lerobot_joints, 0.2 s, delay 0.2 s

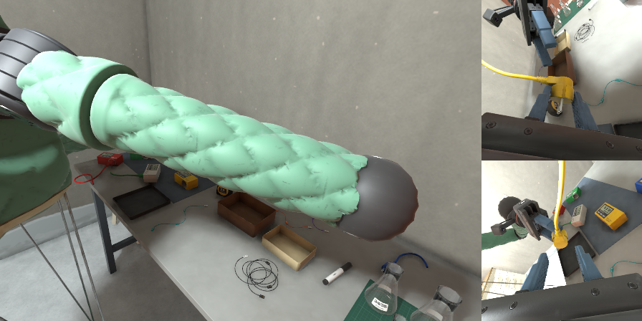R joints 43 79 -73 131 -48 24 -38, 524 -217 247, 18 90 -40, 72 -40 -57, 46. L joints 30 31 -57 125 -120 49 -79, 543 -128 222, 10 -88 -47, -51 36 -78, 35. Torso joints 831. Base. Camera -174 -730 674, 82 36 -44, 43 -90 7
{"right_j1.pos": 43.4, "right_j2.pos": 79.2, "right_j3.pos": -73.1, "right_j4.pos": 130.9, "right_j5.pos": -47.5, "right_j6.pos": 23.9, "right_j7.pos": -38.3, "right_grip.pos": 42, "left_j1.pos": 30.0, "left_j2.pos": 31.3, "left_j3.pos": -56.6, "left_j4.pos": 125.4, "left_j5.pos": -119.7, "left_j6.pos": 49.5, "left_j7.pos": -78.8, "left_grip.pos": 32, "t1.pos": 831.1, "forward.pos": 0.0, "left.pos": 0.0, "turn_left.pos": 0.0}

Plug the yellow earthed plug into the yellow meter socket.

{"right_j1.pos": 43.2, "right_j2.pos": 78.0, "right_j3.pos": -73.0, "right_j4.pos": 130.6, "right_j5.pos": -47.3, "right_j6.pos": 23.6, "right_j7.pos": -38.2, "right_grip.pos": 42, "left_j1.pos": 30.7, "left_j2.pos": 32.1, "left_j3.pos": -56.4, "left_j4.pos": 124.9, "left_j5.pos": -117.5, "left_j6.pos": 47.8, "left_j7.pos": -82.4, "left_grip.pos": 0, "t1.pos": 831.1, "forward.pos": 0.1, "left.pos": 0.1, "turn_left.pos": 0.0}
